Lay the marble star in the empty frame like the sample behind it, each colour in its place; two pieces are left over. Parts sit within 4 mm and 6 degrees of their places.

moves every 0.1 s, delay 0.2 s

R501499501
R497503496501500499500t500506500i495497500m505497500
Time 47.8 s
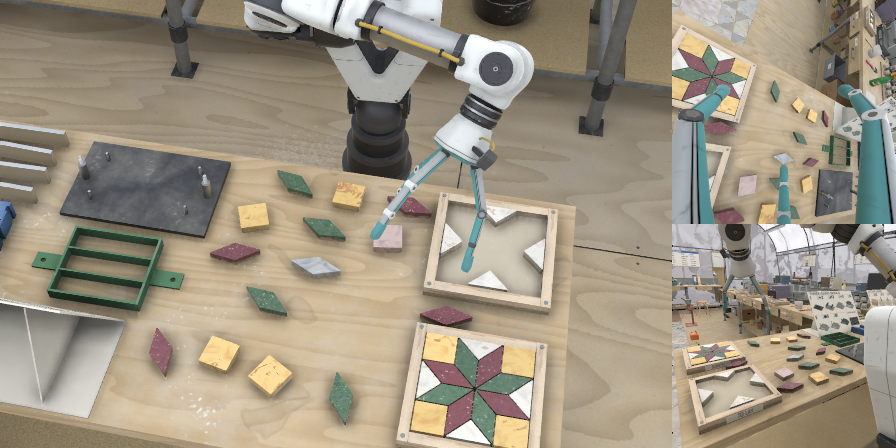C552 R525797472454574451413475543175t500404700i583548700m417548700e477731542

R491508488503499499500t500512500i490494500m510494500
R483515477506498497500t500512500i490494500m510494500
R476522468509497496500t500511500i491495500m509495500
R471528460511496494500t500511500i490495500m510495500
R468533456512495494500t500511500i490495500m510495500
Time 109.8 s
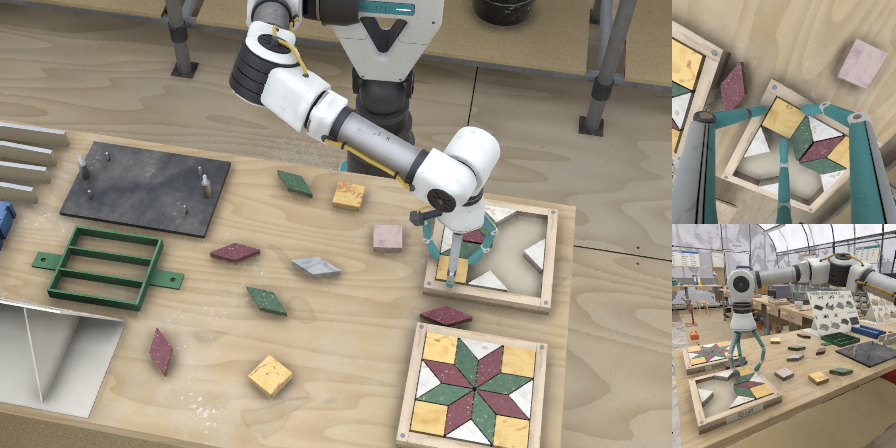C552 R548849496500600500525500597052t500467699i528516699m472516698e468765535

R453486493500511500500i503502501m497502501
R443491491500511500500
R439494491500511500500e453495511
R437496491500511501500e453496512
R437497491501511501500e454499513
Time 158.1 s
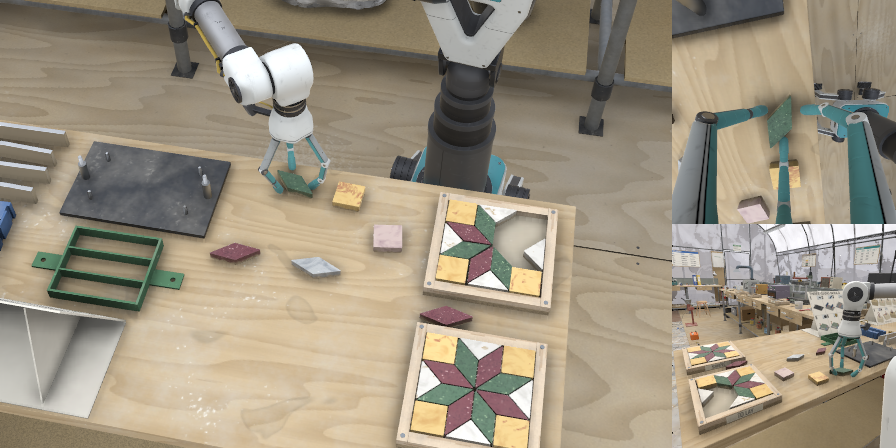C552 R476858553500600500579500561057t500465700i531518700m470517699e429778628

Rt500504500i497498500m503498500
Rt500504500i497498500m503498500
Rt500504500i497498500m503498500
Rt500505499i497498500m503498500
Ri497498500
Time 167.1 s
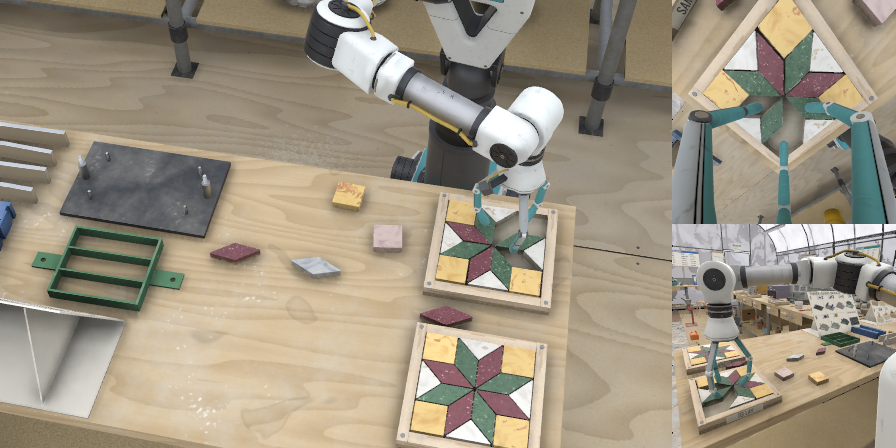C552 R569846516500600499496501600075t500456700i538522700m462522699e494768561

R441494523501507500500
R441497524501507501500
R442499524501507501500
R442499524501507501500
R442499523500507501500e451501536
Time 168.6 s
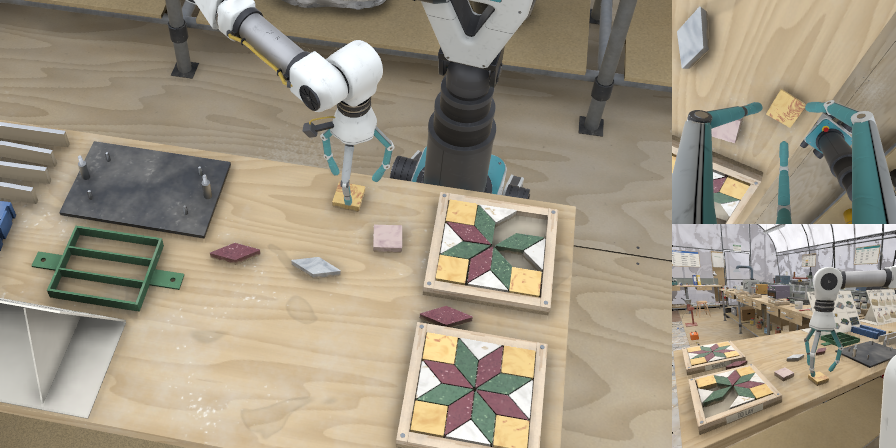C552 R503850544500600500524500597075t500456700i538522700m462522699e439772605

hold
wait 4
R502498500
hold
hold
R501499500
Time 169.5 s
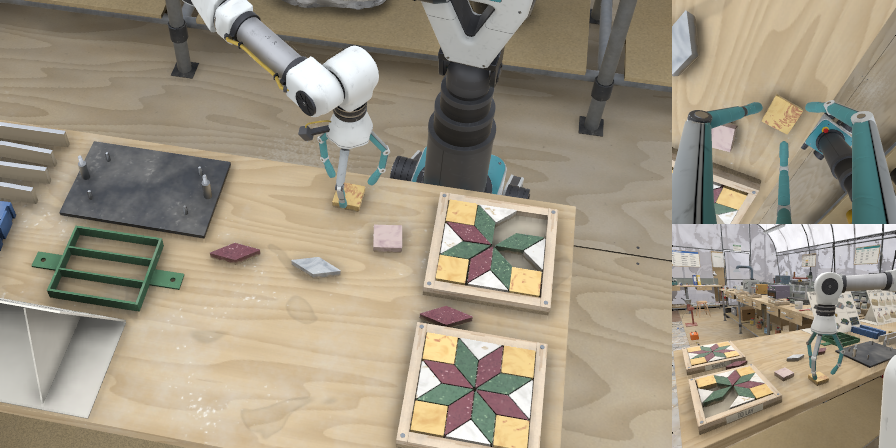C552 R503852544500600500525500597075t500456700i538522700m462522699e439772605

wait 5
R501507501
R502513501499501500500
R501516501
R501512501
R501507501500500500500
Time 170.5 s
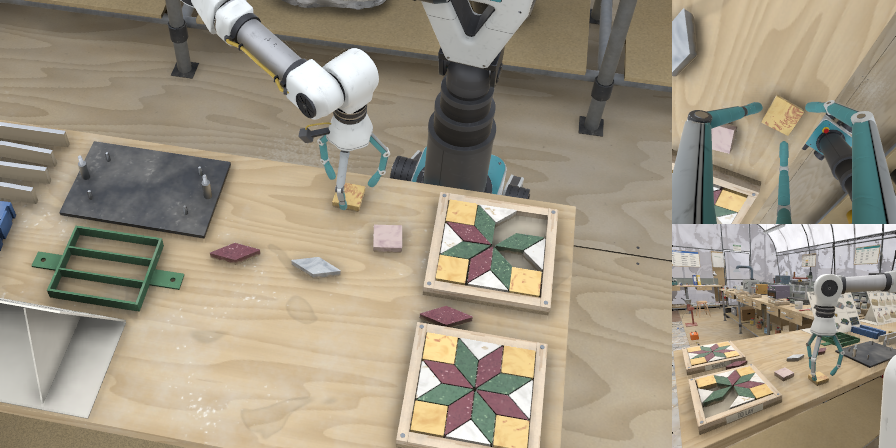C552 R503855544500600500526500597075t500456700i538522700m462522699e439774605

hold
hold
hold
Rt500503500i497498500m502499500
Rt500508500i492496500m507496500
Rt500512500i489494500m510494500
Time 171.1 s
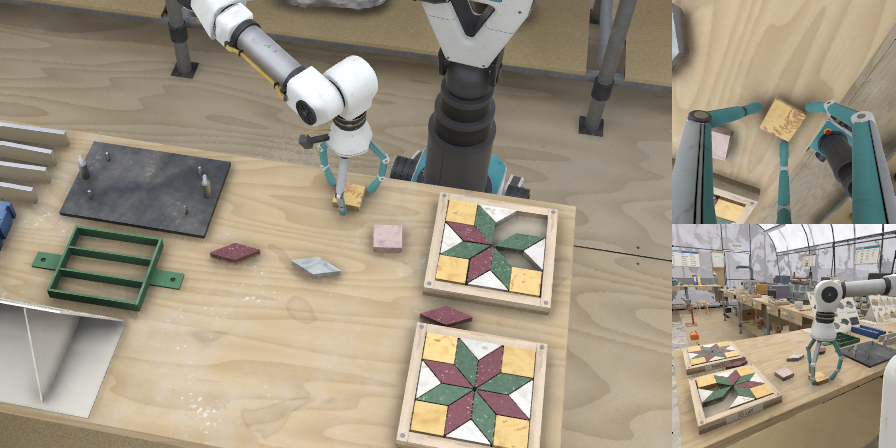C552 R503858544500600500526500597075t500456700i538522700m462522699e439775605

Rt500512500i490494500m510494500
Rt500503499i496497499m504498499
Rt500504498i491495497m509496498
Rt500505498i489495497m511495497
Rm510495498
hold
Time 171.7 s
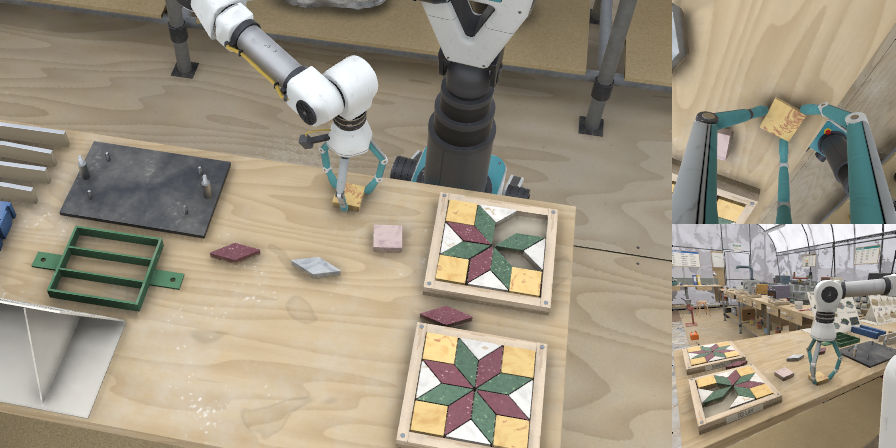C552 R503858544500600500526500597057t500466699i531517699m469517699e439775605

hold
R502489501
R503479500i490496498
R511470498e506485497
R523467496
R540472492500499500500
R555478488
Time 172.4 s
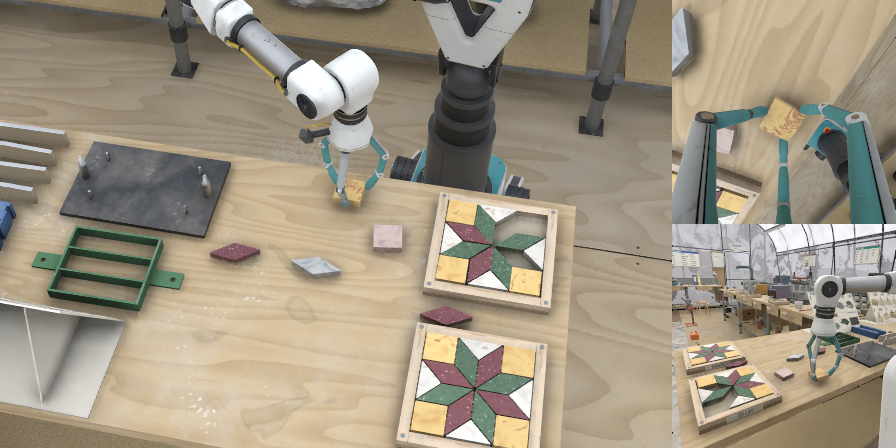C552 R504851544500600500526500597057t500466699i530517699m468517699e441771603

R565487487
R569492485500499500500i489497498m510496498e543487456
R570496486
R570497486
R569499486500499500500
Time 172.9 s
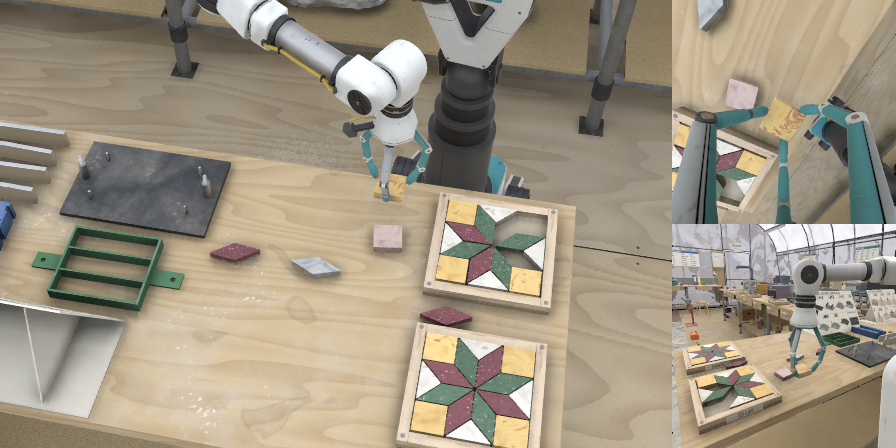C552 R528844537500600500525500597057t500466699i530517699m468517699e457764585

R569499486
R569499486499499499500
R569499486499499499500
R569500486
R568501486499498500500e561502477
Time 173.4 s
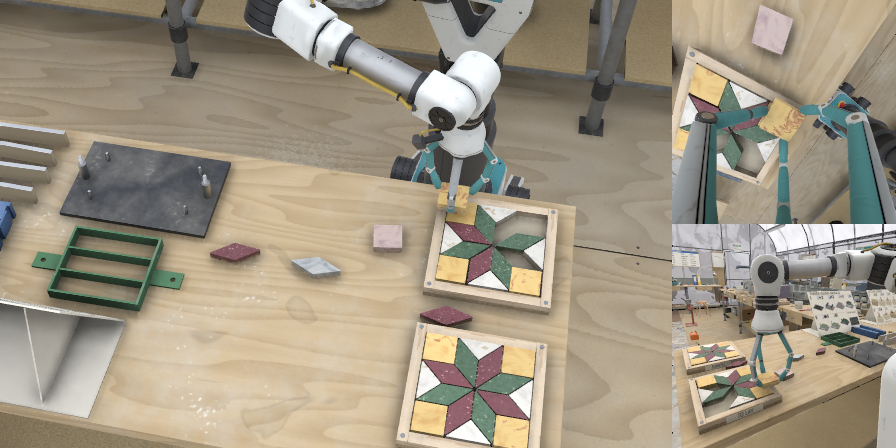C552 R560844529500600500523500597057t500467699i530517699m468517699e481763568

R564502488e558502482
R556504489m511497498
R541508492
R526511495500499499500
R513508498
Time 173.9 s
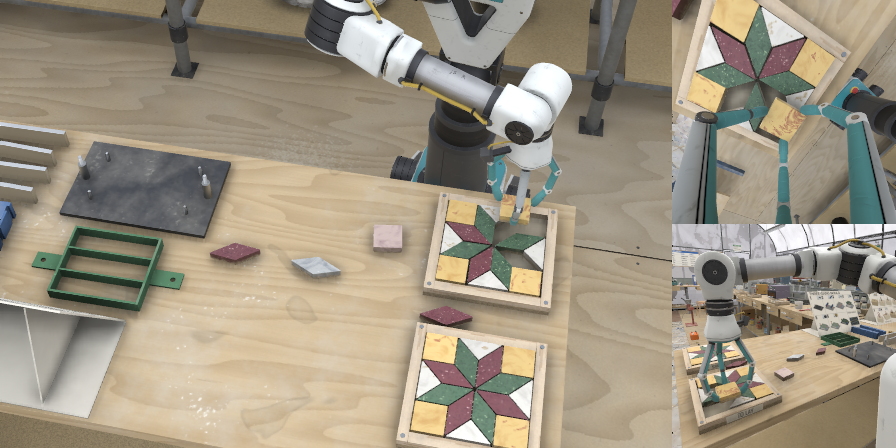C552 R585846523499600500522500598057t500467699i530517699m468518699e505765560

hold
hold
hold
hold
hold
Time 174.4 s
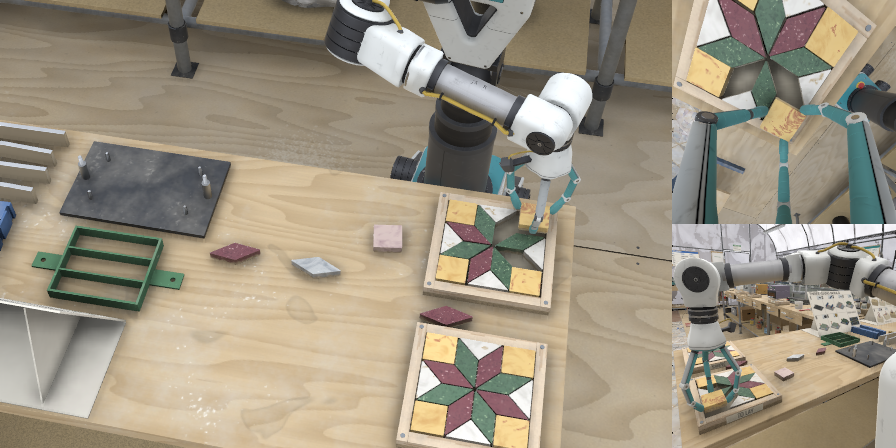C552 R588848522500600500521500598057t500467699i530517699m469518699e507766559

hold
R500499501
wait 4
R501499501
hold
hold
R501500501t500503500i488497498m512496498
R501502501
R501504501500501500500
R501504501
R501504501
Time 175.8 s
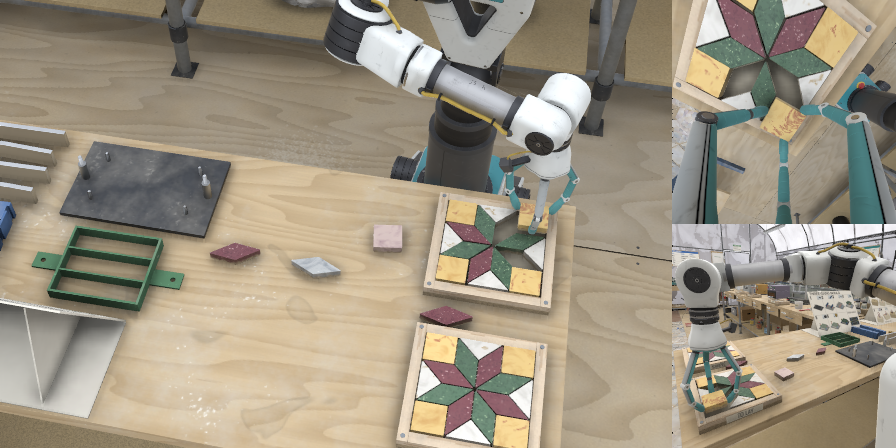C552 R588849522500600500521500598057t500466699i530517700m469518699e507767559

R501504501
R501504500
hold
hold
R501499501
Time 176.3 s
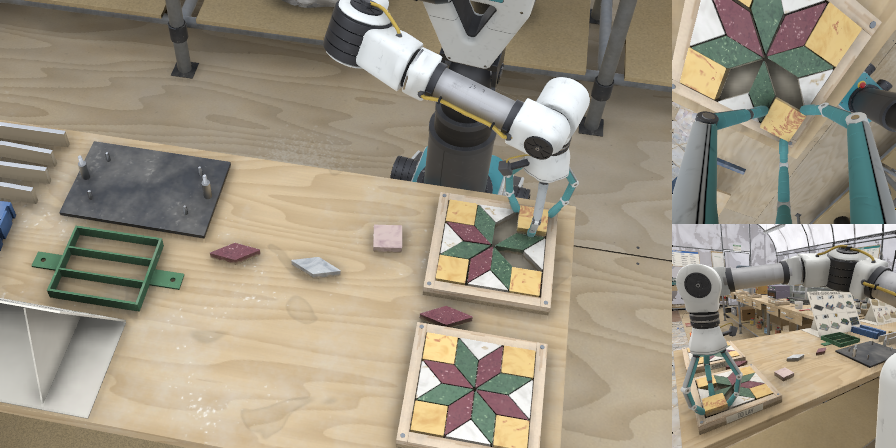C552 R588851522500600500522500598057t500466699i530517700m469518699e507768558

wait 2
Rt500502500i494499499m506498499
Rt500499500i500500501m500500501
Ri501500500m499501500
Rt500499500i501501500
Rt500499500
Rt500498500
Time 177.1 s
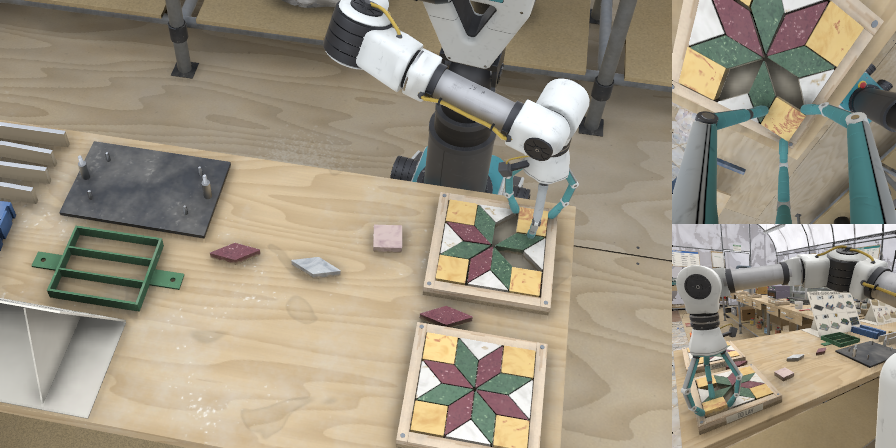C552 R588852522500600500522500598059t500466699i532518700m467518700e507768558

Rm501500500
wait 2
R498491501500499500500t500501500i498499499m501499500
R494484500500498500500t500505499i492495498m507496499
R480481498499497500500t500502500i498499500m502499500
R465484497499497501500t500503500i497498500m504498500
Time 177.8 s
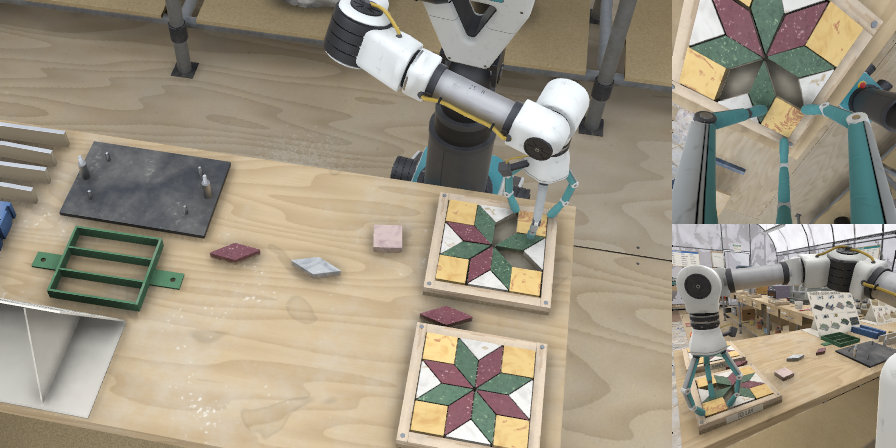C552 R587849522501600500521500598056t500465699i529517699m470517699e506767559

R448489495500497501500t500498501i503502501m498501501
R438492494500497500500
R433496494500496500500m498501500
R432497494500496500500
R432499493500496501500
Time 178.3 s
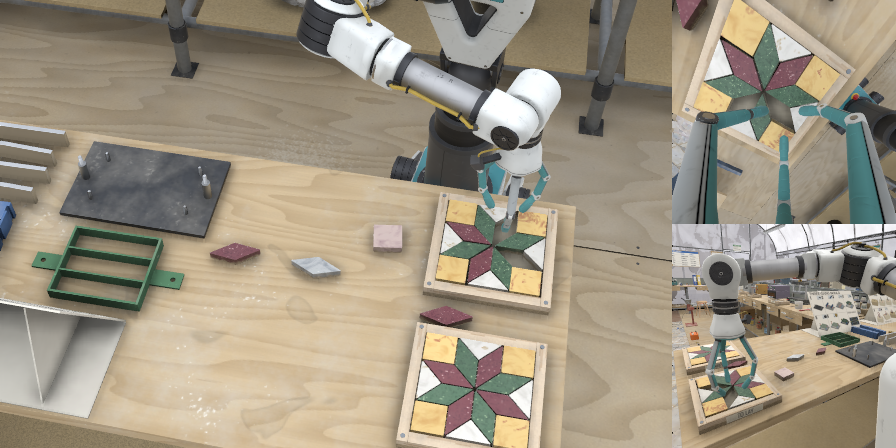C552 R566845520501600499516501599055t500465700i529517699m471517700e488765564

R432499493501497501500e453505522
R433500493501497501500e456504524
R433499493500497501500
R433499493500497500500
R432499493500496500500
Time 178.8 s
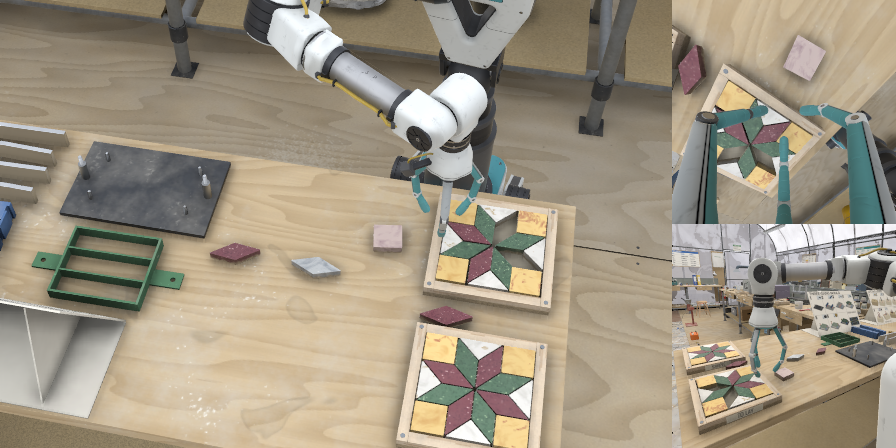C552 R536845518500600500511500599056t500465700i529517699m470517699e467767575

R432499493500496501500
R432499493500496501500
R433499493500497501500
R432499493500497501500
R432499493500497501500
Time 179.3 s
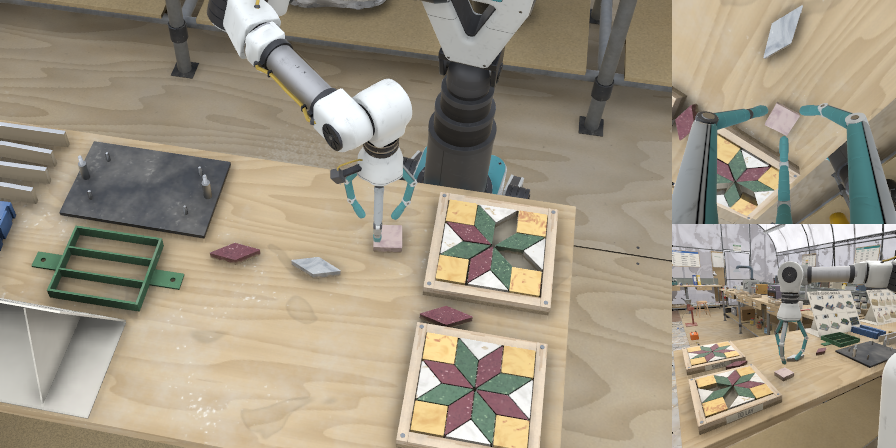C552 R509845516501600500506500600056t500465700i529517699m470517699e452771587

R433499493500497501500e480506522
R433499493500497501500
R433499493500496500500
R432500493500496500500
R433503494499496501500
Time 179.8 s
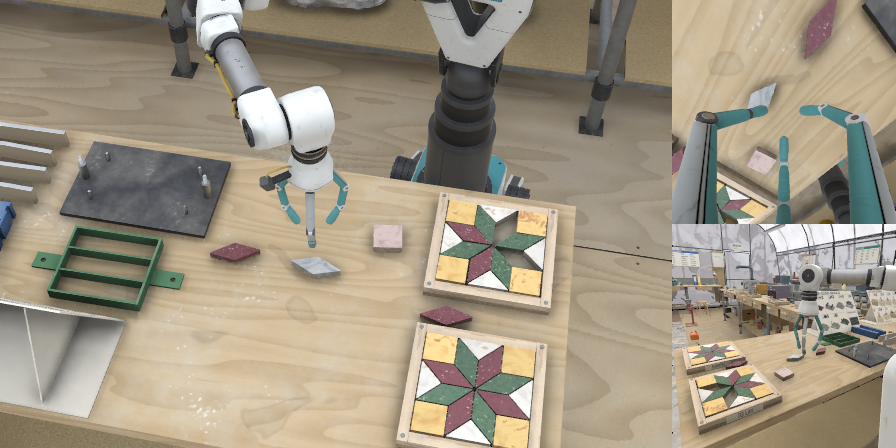C552 R480845513500600500501500600056t500465700i529517699m470517699e444774596

R439507494499497501500
R448511495500497501500
R463515497500497501500
R478516498
R491512500
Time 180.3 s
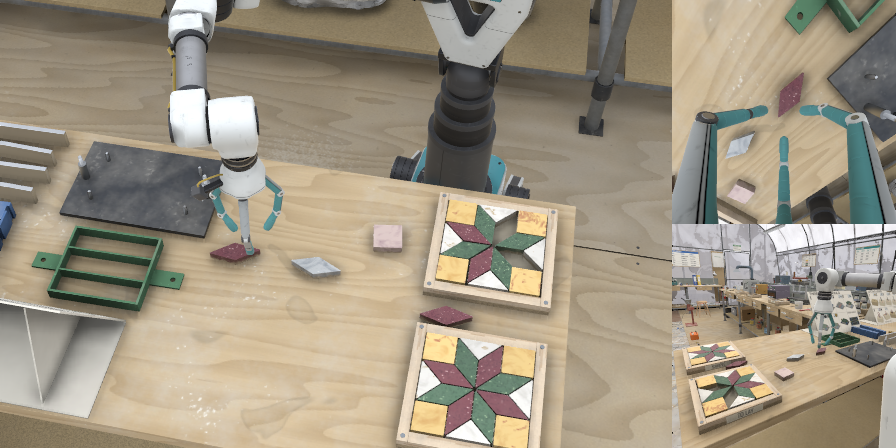C552 R452849511501600500496500600056t500465700i529517699m470517699e440778600

hold
hold
hold
hold
hold
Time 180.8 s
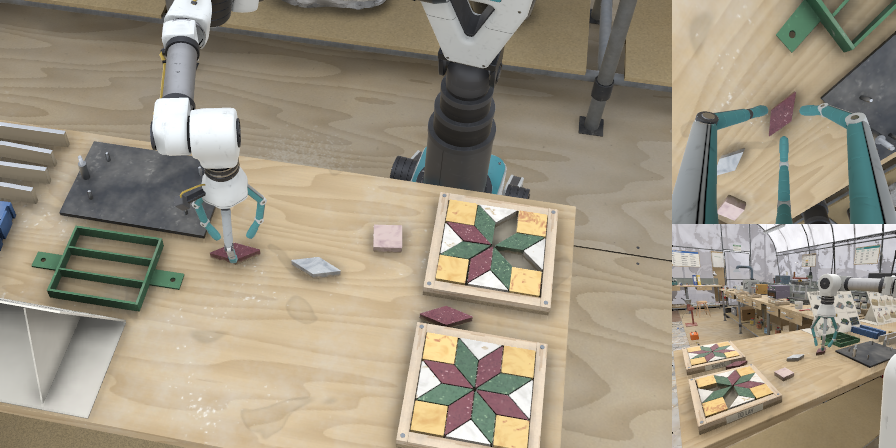C552 R449852511500600500495500600056t500465700i529517699m470517699e440780600

hold
R502498500
hold
hold
R502498501
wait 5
R501506500500499500500
R501513499
R501516499
R501513500
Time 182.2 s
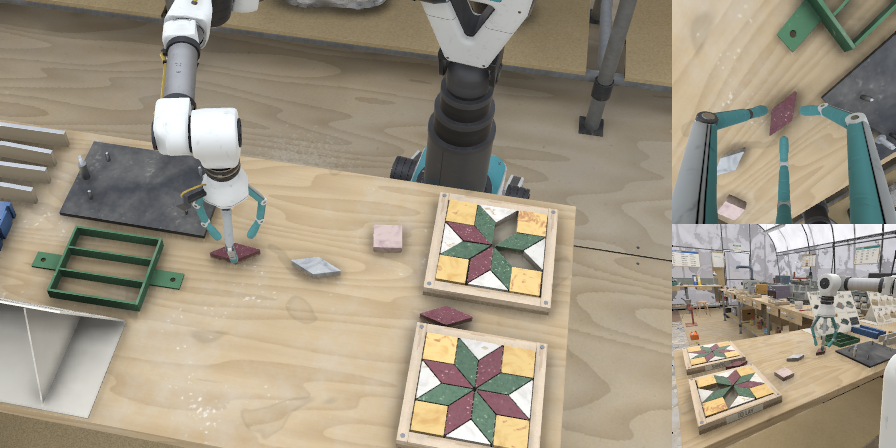C552 R449854511500600500494500600056t500465700i529517699m470517699e440781600

hold
hold
hold
hold
Rt500506500i495497500m505497500
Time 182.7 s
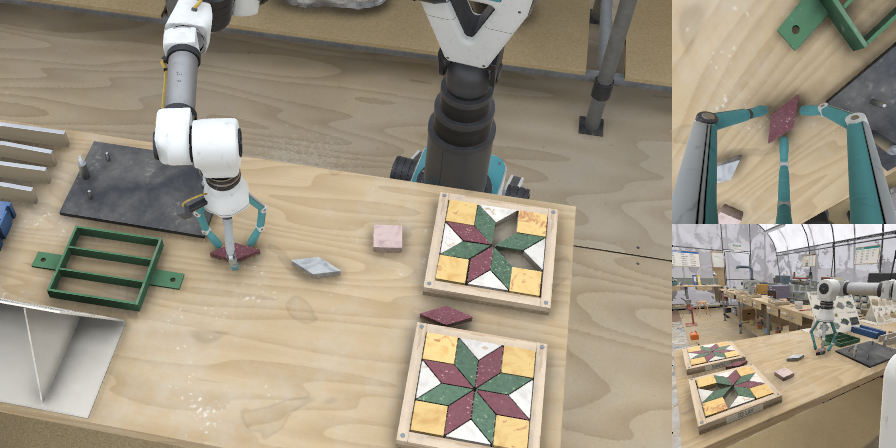C552 R449857511500600500494500600056t500465700i529517699m470517699e440782600

Rt500511500i491494500m509495500
Rt500504499i495497499m505497499
Rt500501500i499499500m501500500
Rt500504499i497498499m503498499
Rt500509498i491495498m509495498
Rt500510498i489493497m511493497
hold
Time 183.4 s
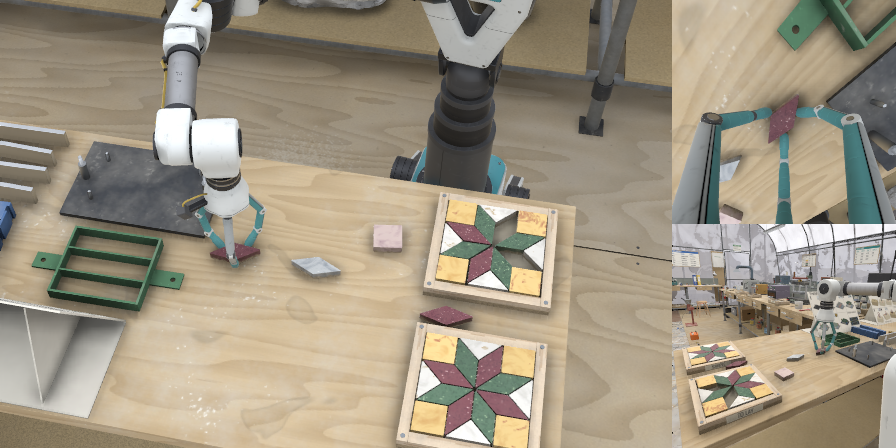C552 R449857511500600500494500600039t500473699i522514699m478514699e440782600

hold
Ri492493498m508493498
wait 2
R501489500
R503479500e503490499
R511470500500502500500
R522467500500504500500i493493498m507492498
R540472500500507500500
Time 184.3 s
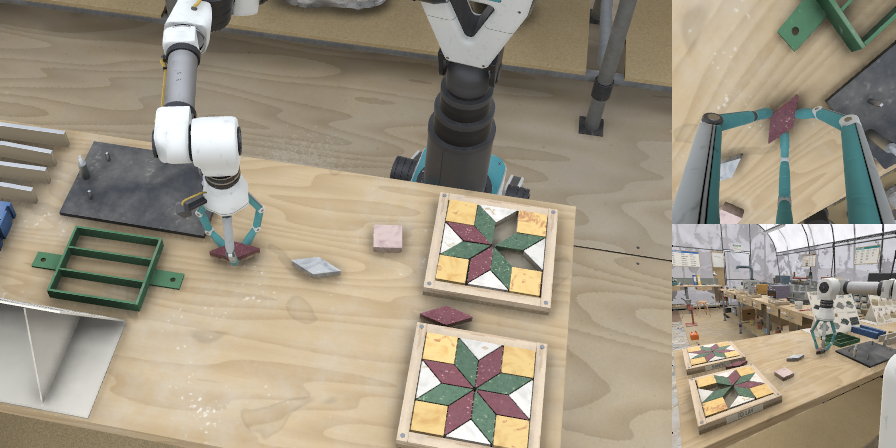C552 R450852510500600500494500600038t500473699i521513699m479514699e440779600

R554479499500508500500
R564486499500509500500
R567491499500509500500
R568495499500509500500i494492498m506493498
R568498499500509500500e520494478
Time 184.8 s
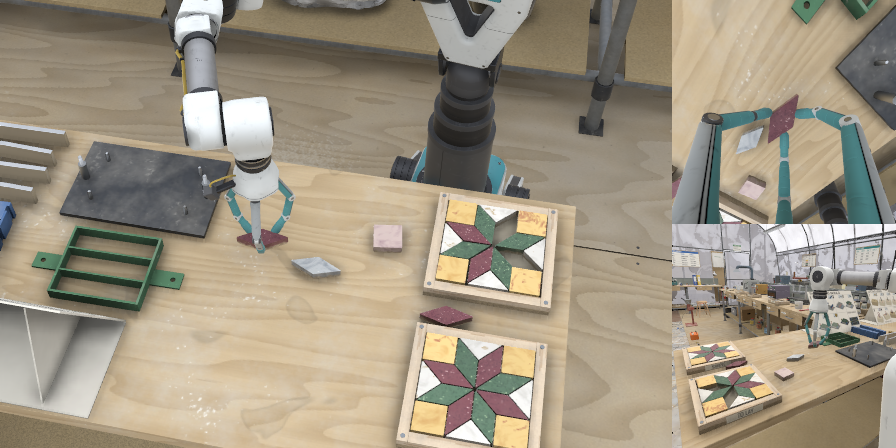C552 R471844509500600500506500600038t500473699i521513699m479513699e445774595

R569498499500509500500e522493478
R569498499500509500500e525493476
R568499500500509500500e527494475
R568499499500509499500
R568499499500509499500
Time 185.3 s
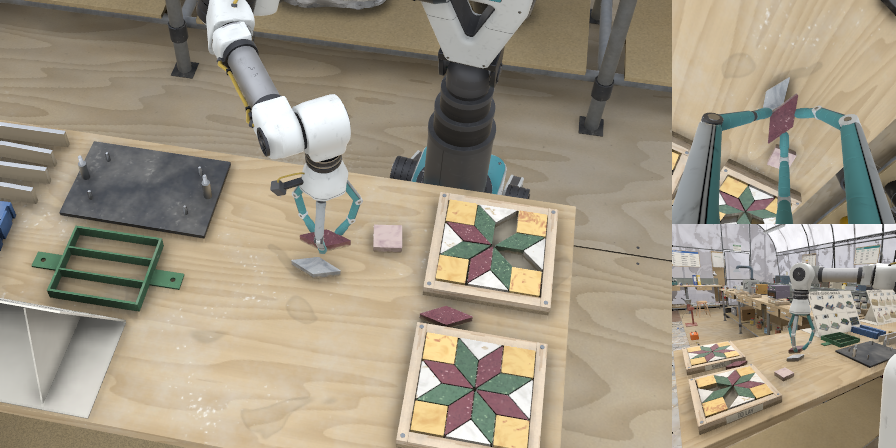C552 R500844507499600500519500598038t500473699i521512699m479513699e455771584

R568498499500509499500
R568498499500509500500
R568498499500509500500
R568499499500509500500i494493498m505492498
R568499499500509500500
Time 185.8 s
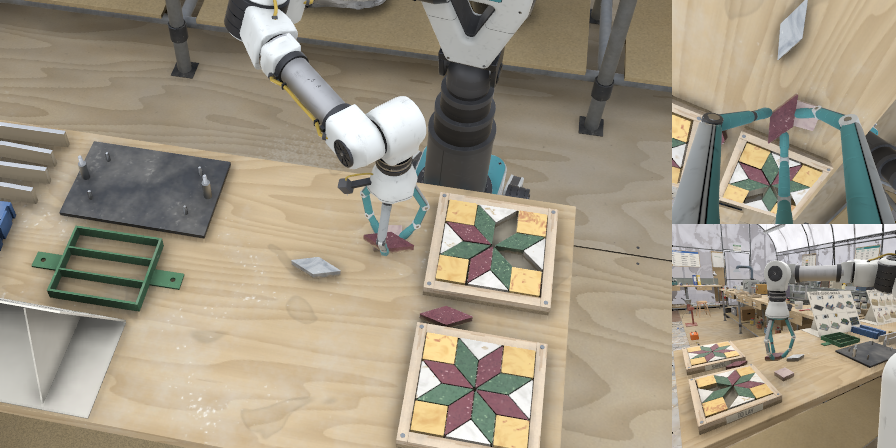C552 R526844506500600500531500595038t500473699i521512699m479513699e470769573

R568499499500509499500
R568499499499509499500e548498480
R568500499499509500500e551499482
R566501499499509500500e554499483
R562502500500509500500
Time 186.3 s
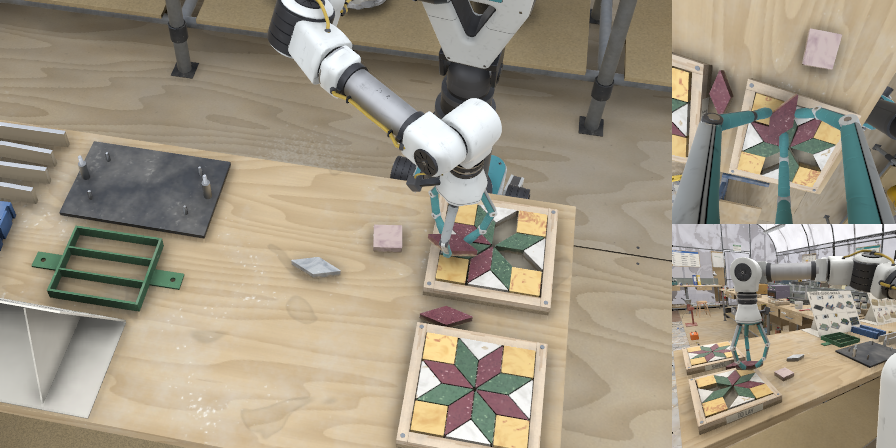C552 R557844504500600500545500589038t500472699i521512699m478512699e490768563

R554505500500509500500i495492498
R540508500500508499500
R526511500499506499500
R513508500499504499500
hold
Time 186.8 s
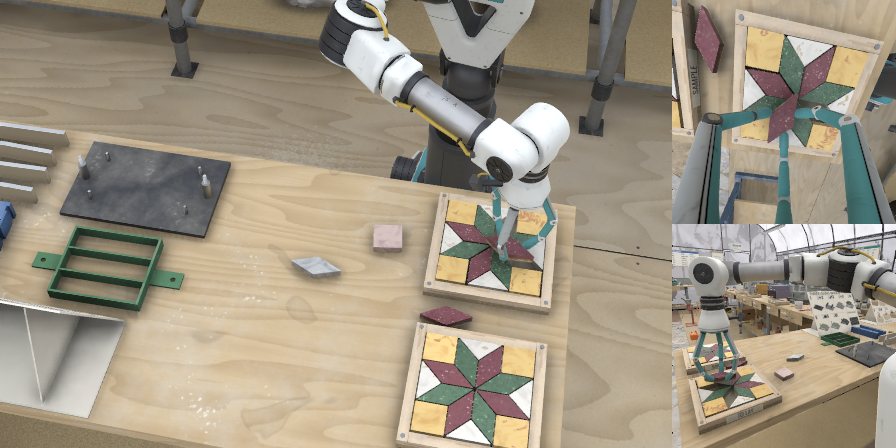C552 R578847503500600500555500583038t500472700i521512699m478512699e507769558

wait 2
R501499501
hold
R501499501500500501500
hold
R500499501
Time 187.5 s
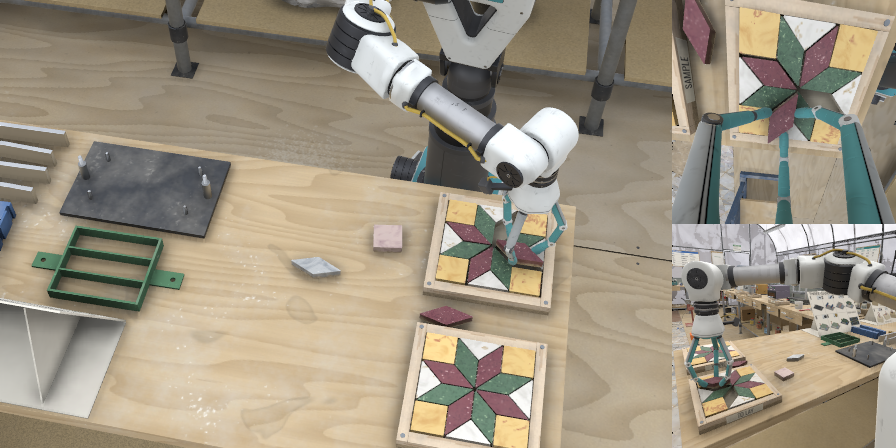C552 R579848503500600500557500582038t500472700i521512699m478512699e508770557

hold
hold
R501499501
hold
hold
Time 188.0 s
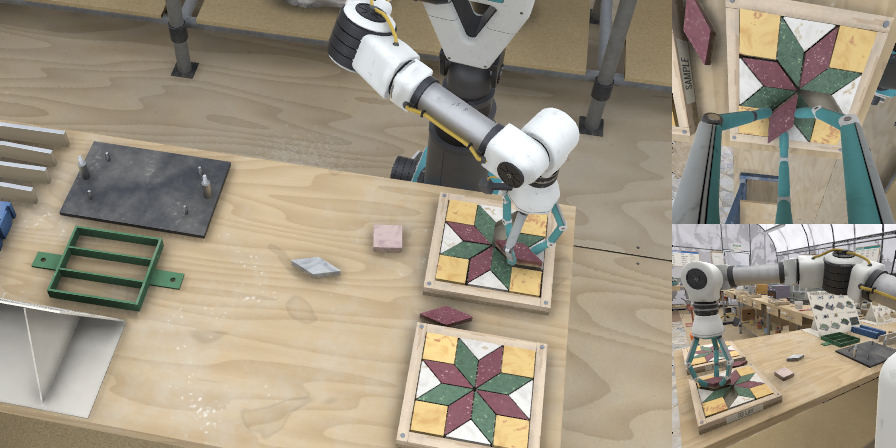C552 R579849503500600500557500582038t500472700i521512699m478512699e508770557

R502500501
R502501502500501500500
R503502502
R502503501
R502505501
R501506501
R501505501
hold
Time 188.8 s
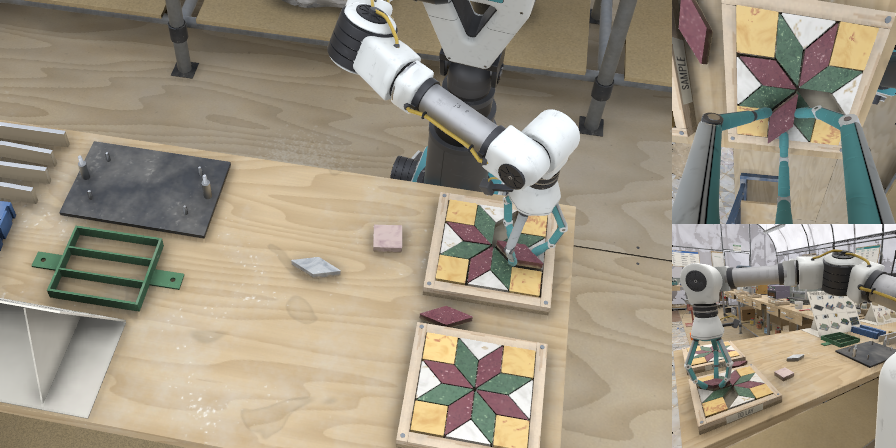C552 R580850503500600500558500582038t500472700i521512699m478512699e509771557

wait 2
Rt500507498i497495498m504494498
Rt500502500i499498500m501498500
Rt500499500i501500500m499500500
Rt500499500i501501500m499501500
hold
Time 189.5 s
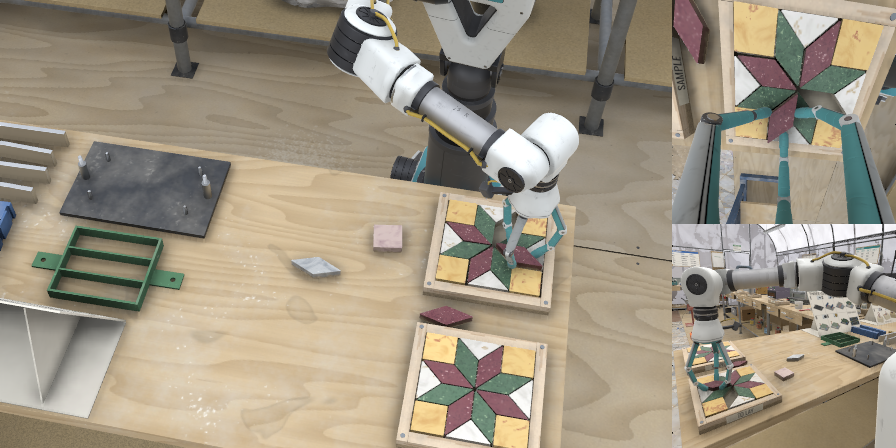C552 R580852503500600500558500582041t500470700i522512699m478513699e509771557

Ri501501500m499501500
Rt500501500i502501500
hold
Rm499500500
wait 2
R500492500500501500500t500506500i495498500m505497500
R499485497500502500500t500511500i491495500m510495500
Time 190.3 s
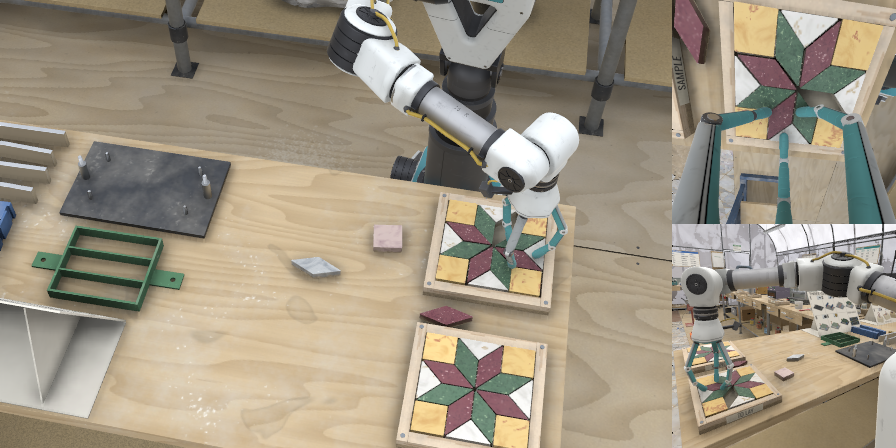C552 R580851503500600500558500582043t500472700i524514699m476514699e509771557

R493481488500503500500t500512500i490494500m510494500
R487483478500504500500t500502500i499499500m501499500
R479488466500504500500t500506498i493496498m507496498
R474493457500504500500t500503500i498499500m502499500
R471497453500504500500m503498500
